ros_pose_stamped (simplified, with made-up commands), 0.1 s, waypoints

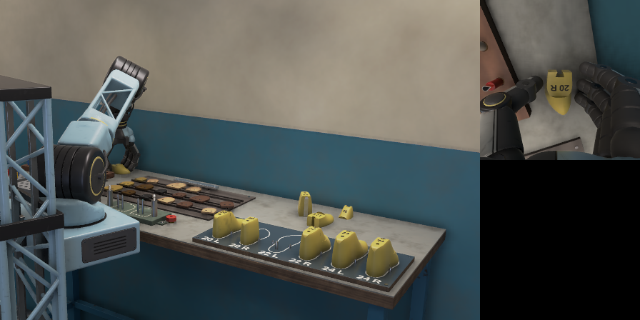R 635 782 28, 9 24 -97, 100 -2 9, 56, tips 0 -41 175, 30 39 178, 0 39 178, -30 39 178. Base. Camera -521 -1236 594, 65 72 -23, 75 -66 3
pose: {position: {x: 0.6349, y: 0.7821, z: 0.0281}, orientation: {x: -0.704, y: -0.698, z: -0.119, w: 0.053}}
gripper: {position: 0.0565}
thumb: {thumb_x: 0.0000, thumb_y: -0.0410, thumb_z: 0.1755}
index: {index_x: 0.0303, index_y: 0.0389, index_z: 0.1780}
middle: {middle_x: 0.0000, middle_y: 0.0388, middle_z: 0.1781}
ring: {ring_x: -0.0303, ring_y: 0.0392, ring_z: 0.1778}
base: {forward: 0.0000, left: 0.0000, turn_left: 0.000}

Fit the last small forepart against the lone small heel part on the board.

pose: {position: {x: 0.6355, y: 0.7825, z: 0.0289}, orientation: {x: -0.704, y: -0.698, z: -0.120, w: 0.053}}
gripper: {position: 0.0374}
thumb: {thumb_x: 0.0000, thumb_y: -0.0280, thumb_z: 0.1755}
index: {index_x: 0.0303, index_y: 0.0391, index_z: 0.1780}
middle: {middle_x: 0.0000, middle_y: 0.0278, middle_z: 0.1781}
ring: {ring_x: -0.0303, ring_y: 0.0394, ring_z: 0.1778}
